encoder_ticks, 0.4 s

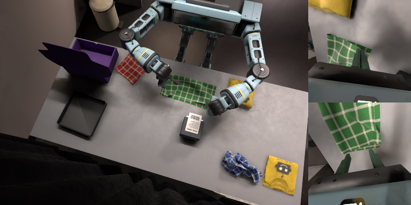R joints 127 31 -85 95 -80 99 -25, 516 -135 872, -14 0 -99, 99 0 -14, 55. L joints 125 24 -90 66 105 -106 -47, 574 182 839, -36 0 -93, 93 0 -36, 2. Torso joints 294. Base. Camera 1033 4 2142, -28 -12 -95, -28 96 -4
3489,2399,1082,3124,1135,3179,1761,55,3467,2325,1023,2793,3239,844,1516,2,294,0,0,2048

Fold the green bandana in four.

3489,2399,1082,3124,1135,3179,1761,55,3447,2289,1017,2711,3225,843,1467,3,294,0,0,2048
